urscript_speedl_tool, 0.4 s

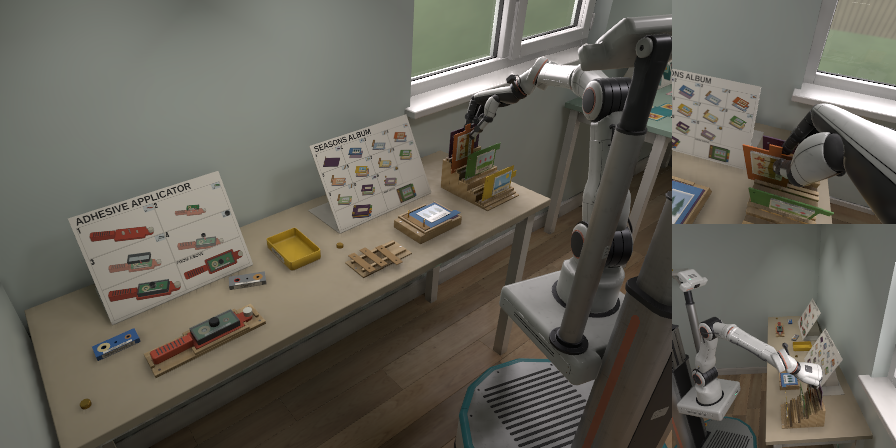R 443 699 1634, -41 89 -20, -51 -5 86, 0, tips 22 56 177, 23 77 178, 9 62 104, -14 57 93, -30 55 84. Base. Camera 924, -2 54 84, 100 4 0

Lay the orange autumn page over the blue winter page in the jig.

speedl(in_tool([0.009, 0.000, -0.011, 0.00, 0.00, 0.00]), a=5)
rq_move(255)
set_thumb([0.008, 0.045, -0.027])
set_index([0.012, -0.041, -0.028])
set_middle([0.000, 0.000, -0.011])
set_ring([0.000, -0.002, -0.010])
set_little([0.002, 0.002, -0.009])
set_base([0.000, 0.000, 0.000])
